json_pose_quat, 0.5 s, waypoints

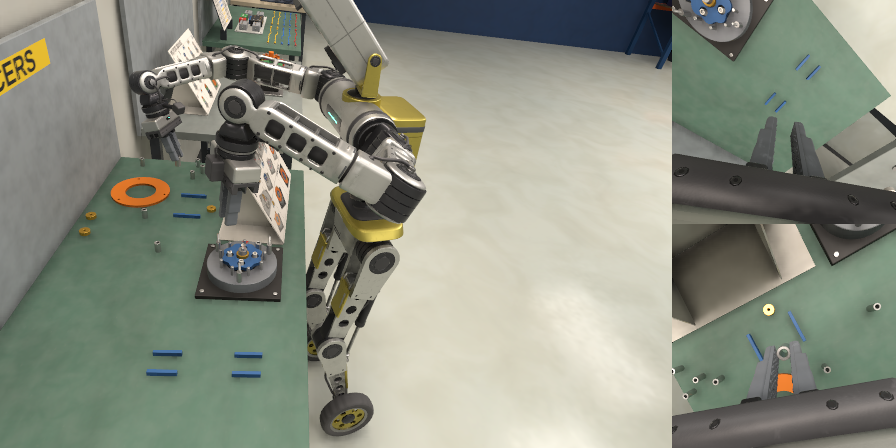R 510 -169 195, -30 17 -94, 50 87 -1, 15. L 431 383 352, 12 3 -99, -24 97 0, 18. Base. Camera 511 1076 824, -32 -76 -56, -94 31 12
{"right": {"position": [0.510, -0.169, 0.195], "rotation": [0.171, -0.255, -0.951, -0.042], "gripper": 0.015}, "left": {"position": [0.431, 0.383, 0.352], "rotation": [0.060, -0.120, 0.991, 0.008], "gripper": 0.018}, "base": [0.000, 0.000, 0.000]}

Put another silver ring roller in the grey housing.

{"right": {"position": [0.495, 0.020, 0.208], "rotation": [0.151, -0.510, -0.842, -0.088], "gripper": 0.000}}
